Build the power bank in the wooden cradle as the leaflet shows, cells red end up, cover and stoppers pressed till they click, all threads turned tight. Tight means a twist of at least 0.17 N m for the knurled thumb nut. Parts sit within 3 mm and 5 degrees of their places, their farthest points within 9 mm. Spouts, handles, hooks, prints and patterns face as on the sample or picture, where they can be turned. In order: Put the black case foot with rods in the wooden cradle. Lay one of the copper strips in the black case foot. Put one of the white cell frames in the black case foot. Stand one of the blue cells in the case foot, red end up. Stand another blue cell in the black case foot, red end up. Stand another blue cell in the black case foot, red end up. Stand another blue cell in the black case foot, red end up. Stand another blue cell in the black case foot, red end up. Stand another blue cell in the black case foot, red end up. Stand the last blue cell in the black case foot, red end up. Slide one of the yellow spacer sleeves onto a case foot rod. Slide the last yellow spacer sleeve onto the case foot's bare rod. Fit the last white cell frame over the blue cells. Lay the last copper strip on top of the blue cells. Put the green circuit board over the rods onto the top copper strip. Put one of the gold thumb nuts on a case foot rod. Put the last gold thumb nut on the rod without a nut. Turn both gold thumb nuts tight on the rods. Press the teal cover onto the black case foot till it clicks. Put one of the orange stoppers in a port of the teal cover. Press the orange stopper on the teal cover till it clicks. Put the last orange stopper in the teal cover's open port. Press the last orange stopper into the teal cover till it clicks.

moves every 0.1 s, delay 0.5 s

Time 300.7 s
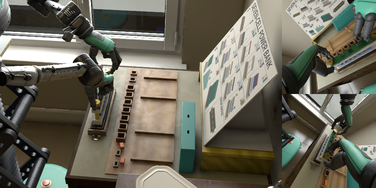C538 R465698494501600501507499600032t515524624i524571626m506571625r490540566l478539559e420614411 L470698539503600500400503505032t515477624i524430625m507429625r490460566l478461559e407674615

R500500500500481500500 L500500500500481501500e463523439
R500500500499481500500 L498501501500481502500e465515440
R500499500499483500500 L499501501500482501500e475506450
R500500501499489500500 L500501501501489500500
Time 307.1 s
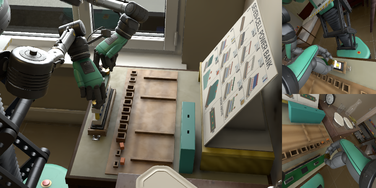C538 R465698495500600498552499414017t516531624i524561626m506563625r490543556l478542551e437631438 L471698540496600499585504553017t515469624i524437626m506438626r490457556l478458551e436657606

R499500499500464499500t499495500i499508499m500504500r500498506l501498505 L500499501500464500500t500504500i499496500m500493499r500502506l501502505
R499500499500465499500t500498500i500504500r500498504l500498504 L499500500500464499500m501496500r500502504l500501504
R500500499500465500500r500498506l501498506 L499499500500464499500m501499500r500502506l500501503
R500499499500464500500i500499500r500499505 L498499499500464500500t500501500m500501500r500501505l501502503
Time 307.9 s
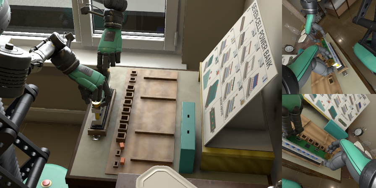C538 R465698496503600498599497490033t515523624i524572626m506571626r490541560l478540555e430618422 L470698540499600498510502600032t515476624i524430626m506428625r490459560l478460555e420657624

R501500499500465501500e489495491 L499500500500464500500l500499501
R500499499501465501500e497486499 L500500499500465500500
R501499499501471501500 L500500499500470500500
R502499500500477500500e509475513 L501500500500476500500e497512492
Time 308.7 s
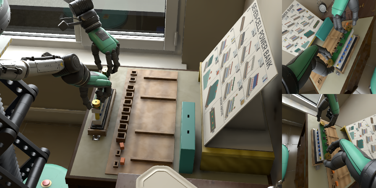C538 R465698495501600500560499580033t515523624i523571625m506571626r490540566l479539559e418608409 L470698540501600498420502560032t515477624i524430626m506429625r490460566l479461559e408659629

R499500499500468501500 L499501499501469501500
R500499500501465501500 L500500500501466501500
R500500501501464501500 L500500499500465501500
R501500501500465500500 L501500499500465502500
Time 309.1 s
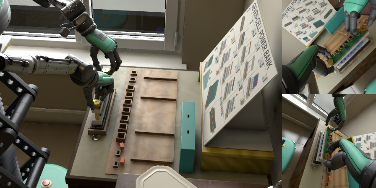C538 R465698495501600500533499594033t515523624i523571625m506571626r490540566l479539559e420604412 L470698540502600499405503531032t515477624i524430626m506429625r490460566l479461559e406667623

R501500501500470500500e518506519 L500500499500471502500
R500500501500477500500 L500499498500478501500e502510468
R500500500500481500500 L501499498500481501500e477519450
R500499500500481500500 L500500500500481501500e464521438
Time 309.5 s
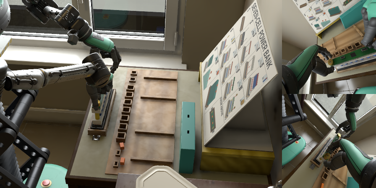C538 R465698495499600502486498599033t515523624i523571625m506571626r490540566l479539559e421617412 L470698540502600500401502485032t515477624i524430626m506429625r490460566l479461559e407676610

R499500500499481500500 L498502501501480502500e466514440
R500501500499482500500 L499501501501482501500e477505452
R501500501500489500500 L500501500501490500500
L500501500501497500500
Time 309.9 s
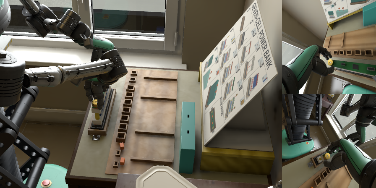C538 R466698495499600502446498584033t515523624i523571625m506571626r490540566l479539559e429621420 L471697539501600499416500445032t515477624i524430626m506429625r490460566l479461559e405684589

hold
hold
R500499499499502500500t500503500i500497500m500496500 L500500500500502500500t500497500i500505499m500503500
R500499499499504500500t500505500i500495500m500494500 L500500500500504500500t500495500i500506499m500505500
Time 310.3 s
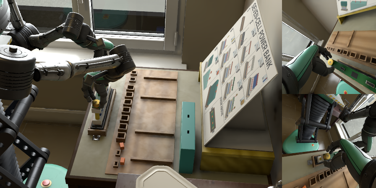C538 R466698495498600501428498569033t515523624i523571625m506571626r490540566l479539559e432621425 L470698539499600499431499427032t515477624i524430626m506429625r490460566l479461559e396688572

R500500500500505500500 L500500500500505500500i500506500
R500500500500506500500t500504500i500495500m500494500 L500500500500506500500t500496500i500504500m500505500
R499500500500511500500t500504500i500495500m500494500 L500500500500511500500t500496500i500504500m500505500
R499499500500517499500t500504500i500495500m500497500 L500499500500517499500i500505500m500505500
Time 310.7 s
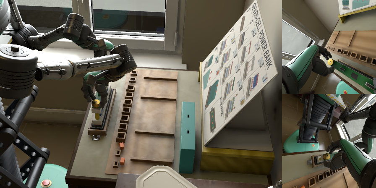C538 R466698495498600501428498569032t515524624i523570625m506570626r490540566l479539559e432622426 L470698539499600500431500427031t515476624i524431626m506430625r490460566l479461559e395688570

R500499499500525499500t500499500i500495500m500500499 L499499500500525499500t500501500i500501500m500501500
R500500499500532499500t501507498i500498499m500495498r500500499e482493478 L499500501500532498500t500493498i499503499m500503499r500500499
R500500499501535499500t502513496i499495498m500491496r500500497l501501498 L499500501500535498500t501485496i498506498m500506497r500500497l500500497
R500500499501535499500t502520493i498492496m499488495 L499500500500535498500t501480493i498510496m500508496l501500497
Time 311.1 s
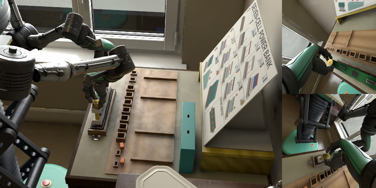C538 R466698495498600501433498574021t515528624i523565625m506564626r490540566l479539559e432622425 L470698539499600500426500433020t515472624i524436625m506435625r490460566l479461559e395688572

R500500499500535500500m499488495r500500497l501500497e483484483 L499500501500535499500t501482494r500500497
R500500499500535500500t501518494i499491497r500500497l500500497 L499500501500534499500t501481494i499512496m499508497r500500497l501499498
R500499500500532499500m500488495r500500497 L500499501500531499500t500484495l501499498
R500499500500528499500r500500497l500500498 L500499501500527500500t501482495r500500497l500500498
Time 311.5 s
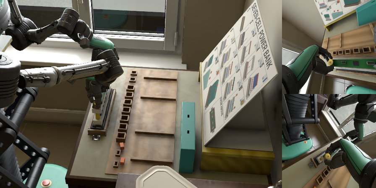C538 R465698495500600501473499596017t515530624i524562625m506564626r490540565l479539559e424619415 L470698539501600501404501473017t516470624i524437626m506438625r490460565l479461559e391688586

R499500499500525500500r500500497l500501498e499482502 L501500501499525500500t501482494r500500497l500500498
R499500500500525500500e494500495 L501500501499525500500l500500498
R499500500500525500500m500488495r500501497l500501498e490518490 L500499501500525500500i497512496r500499497l500499498
R499500500500527500500 L500500501500527500500
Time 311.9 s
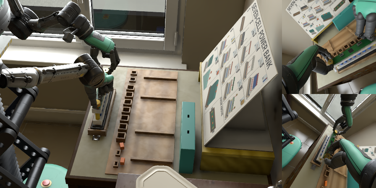C538 R465698495501600501517499599016t516532624i524562625m506563626r490540562l479539556e419614410 L470698539503600500401502516016t516468624i524437625m506438625r490460562l479460556e390686597

R500500500500531500500 L501500501500530500500
R501500500500535499500r500501499l500501499 L501499501500533501500t500482494i498513496r500499499l500499499
R501500500500536499500 L501500502500535501500
R501500501500536499500 L501500501499535500500
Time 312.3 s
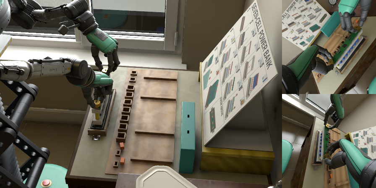C538 R465698495502600500551499586015t515532624i525561625m506563626r490540559l479540553e418608409 L470698540502600499414503552015t516468624i525437625m506439625r490460559l479460553e392681608

R500500501500536499500r499501499l500501499e517515516 L501500501499535500500t500483494r499499499l500499499
R500499501501536499500 L501500501500535501500
R500499501500535499500 L501500501500536501500e527495489
R500500501500535500500 L501500501500536501500
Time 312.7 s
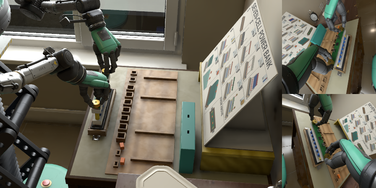C538 R465698495502600499584499554015t514532624i525561625m506563626r490541557l478541552e415619407 L470698540501600498446502584015t516468624i524436626m506439625r490459557l478459552e398675616

R500499501500536500500e522512528 L501500501500536500500
R500499501500536501500e522508530 L501500501500535500500
R500499500500535501500 L501500501500535500500
R500499500501535502500e514512527 L501500500501536500500
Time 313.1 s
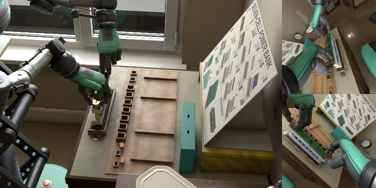C538 R465698495503600499600497505015t514532624i525561625m506563626r490542556l478542551e420627412 L470698540500600497494503600015t515468624i524437626m506438625r490458556l478458551e408670618

R500500500501535502500t503517495r500501500e515503527 L501500500501536500500e531484484
R500500500500532501500e516493525 L501500500501533501500e530477491
R499499501500526501500e514487521 L501500501500526500500e525477495
R499499501500518500500e509488514 L501500501500518500500e517482497
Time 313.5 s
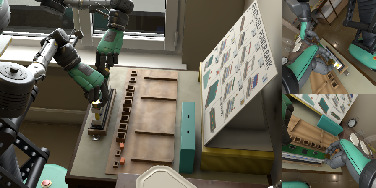C538 R465698495502600498586498450015t514532624i525561625m506563626r490542556l478542551e431634427 L470698540498600497549504587015t515468624i524437626m506438625r490458556l478458551e423667610

R499499501500509500500
L501500501501502500500
hold
hold
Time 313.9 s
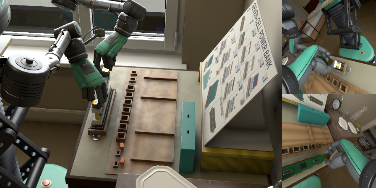C538 R465698495500600498558499419015t515532624i525561625m506563626r490543556l478542551e435634435 L470698540496600498581504558015t515468624i524437626m506438625r490458556l478458551e432662606

R500500501500498500500t501510497i498495498m500493497e501495499 L500500501501498500500t501491497i499508498m500505498
R500500501500495500500t500501500i500499500m500499500e502489499 L500500501501496500500t500499500i500501500m500501500e501495506
R499499501500489500500t500499500i500501500m500501500e501484496 L500500501501490500500t500501500i500499500m500499500e499492512
R499499500500482500500t500498500i500501500m500501500 L500500501501483499500t500501500i500498500m500498500
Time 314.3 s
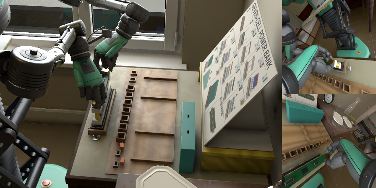C538 R465698495500600498548499412015t515532624i525561625m506563626r490543556l478542551e438631439 L471698540496600498587505549015t515468624i524437626m506438625r490458556l478458551e436657605

R499500500500474500500t500498500i500502500m500502500 L500500501501474500500t500502500i500498500m500498500
R499500500499468499500t500498500i500502500m500502500e493485481 L499500501500467500500i500497500m500498500
R499499500499465499500t500494500i500507500m500506499r500499502l500499501 L499500501500464500500t501506500i499494499m500494499r500501502l500501501e475506525
R499499500499464499500i499506500m500505499r500499504l501497503e487488476 L499500501500464500500i499495499m500494499r500502506l501503503
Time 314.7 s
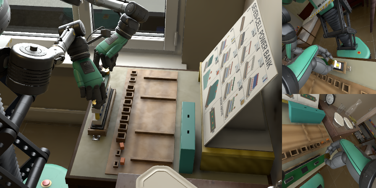C538 R465698495500600498552499415017t515531624i525562625m506564626r490543556l478542551e438629439 L471698540496600498585505552017t515470624i525436626m506437626r490458556l478458551e436657606

R500500499499464499500m500503499r500497505l501498506 L499499500500464500500l501502506
R500500499500464499500r500499506l501499504 L499499500500465499500i500499500m501499500l501501504
R500499499500465500500l500500502e480486473 L499499500500465499500r500500502l500500502
R499500499500465500500r500501503l500500502 L498500500500464500500i500501500r500500502l500500502
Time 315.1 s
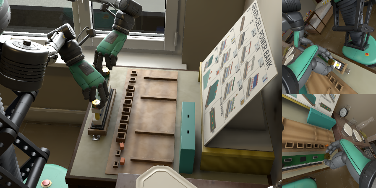C538 R465698495501600497581498441022t515528624i525565625m506567626r490543556l478542551e436623433 L470698540497600498558503581023t514471624i525433626m506434626r490458556l478458551e431656614

R500500499500465500500r500500502e479487477 L498500500500464500500
R500500498500465501500r500500502 L499500499500465500500r500500502
R501499498500465501500l500500502 L500499499500465500500r500500502l500500502
R501499498501465501500r500499501e483495486 L500499499500464500500r500500502
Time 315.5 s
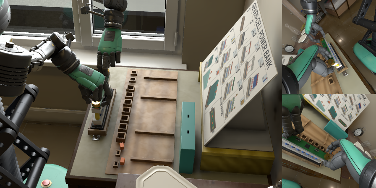C538 R465698495503600497599497490032t515524624i524570625m506571625r490540562l478540556e430618422 L470698540499600498510503599032t515476624i524429625m506429625r490460562l479460556e421657624

R500500498501465501500l501500501e486497488 L499500500500464500500
R500500499501466501500l501500501e495493497 L499500499500466500500
R501499500500471500500 L500500499500471500500l501501501
R501498500500476500500e509476512 L501499500500476500500e497511492
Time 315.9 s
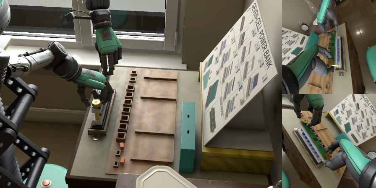C538 R465698495503600498591498541032t515523624i524570625m506571625r490541565l478540558e422612413 L470698540500600498459502591032t515477624i524430625m507430625r490460564l478460558e412655631

R501500499500479500500e507486509 L500501501501478500500e496519485
R502500500500479500500e501510499 L500500500501478500500
R501500500500475500500 L499501499500475500500
R499499499500471501500 L500499498501472500500
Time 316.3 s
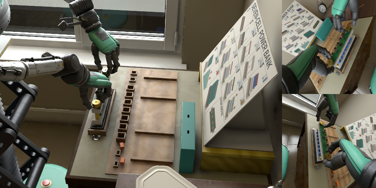C538 R465698495501600500561499579032t515523624i524570625m506571625r490540566l479540559e417609409 L470698540501600498420502561032t515477624i524430625m507430625r490460566l478460559e408659630

R500499499500468501500 L500500498501469501500
R500500501501466501500 L500500499501466501500
R500500502501464500500 L500501500500465501500
R500500501500464500500 L501500499500465502500
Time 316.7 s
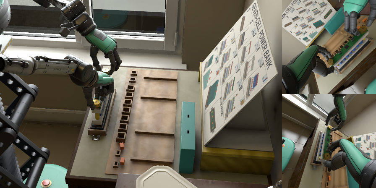C538 R465698495501600500533499594032t515523624i524570625m506571625r490540566l479540559e420605412 L470698540502600499405503531032t515477624i524430625m507430625r490460566l479461560e406666623

R501499500500470500500e517505518 L500500499500471502500
R500500500500477501500 L500499498500478501500e502510468
R500500500500481500500 L501499498500481501500e478519451
R500500501499481500500 L500500500500481501500e464521438
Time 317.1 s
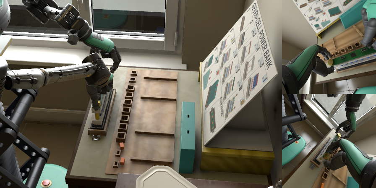C538 R465698495500600502487498599032t515523624i524570625m506571625r490540566l479540559e421617412 L470698539502600500401502485032t515477624i524430625m507430625r490460566l479461560e407676610

R500500500499481500500 L498502501501481502500e466514440
R500500500500483500500 L499502501501483501500e477505452
R501500500500490500500 L500501500501489501500
hold
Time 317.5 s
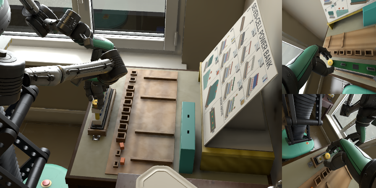C538 R465698495498600502448498586032t515523624i524570625m506571625r490540566l479540559e428620419 L470698539501600500415501448032t515477624i524430625m507430625r490460566l479461560e408682596

R500500501
hold
Rt500503500i500497500m500497500 Lt500498500i500502500m500503500
R499500499500502500500t500504500i500495500m500496500 L500500500500502499500t500496500i500504500m500504500
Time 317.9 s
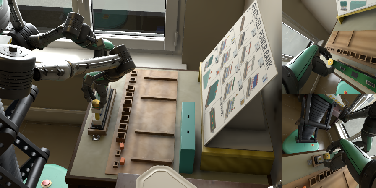C538 R466698495498600501428498570032t515523624i524570625m506571625r490540566l479540559e432621425 L470698539499600499431499428032t515477624i524430625m507430625r490460566l479461560e396688572

R500500499500503500500t500504500m500496500 L500499500500504499500m500504500
R500500500500504500500t500504500i500495500m500496500 L500499500500505500500t500497500i500504500m500504500
R500500501500504500500t500503500i500495500m500496500 L500500500500504500500t500497500i500504500m500504500
R499500500500504500500t500503500i500495500m500496500 L500500500500504500500t500497500i500504500m500504500
